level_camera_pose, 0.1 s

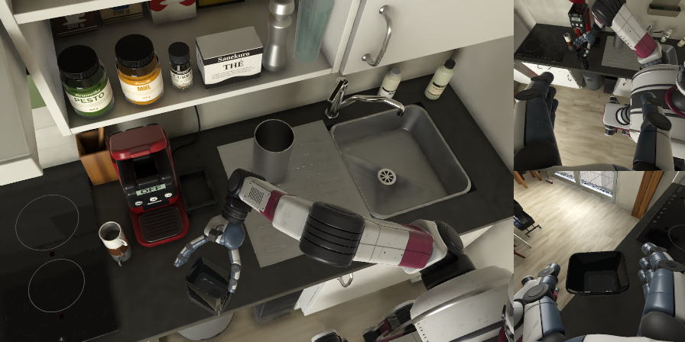R -51 1112 350, -38 60 -71, -88 0 47, 124, tips 0 -71 145, 23 70 147, 0 70 147, -23 71 147. L 333 714 -11, -39 64 66, 89 7 45, 126, tips 0 76 145, 23 -74 147, 0 -74 147, -23 -74 147. Camera 1322, 5 87 50, 100 -6 0
R487778337462560429412500547124t500500500i500500500m500500500r500500500 L583678247461564566589507545126t500500500i500500500m500500500r500500500

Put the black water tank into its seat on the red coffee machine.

R488778337461560430413500549124i500501500m500499500
